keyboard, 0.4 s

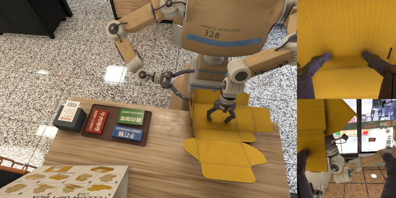R 142 755 515, 96 5 -27, 27 -12 96, 126, tips 0 -79 144, 0 78 145. L 277 863 370, -5 98 -20, 98 1 -19, 58, tips 0 38 146, 0 -37 147. Base. Camera 882, -7 86 50, 100 8 0

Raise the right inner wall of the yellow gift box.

R> a25 f44 s37 i1 q4 j15 thumb 0 -8 -7 index 0 5 -5 L> z4 index 0 -2 -1
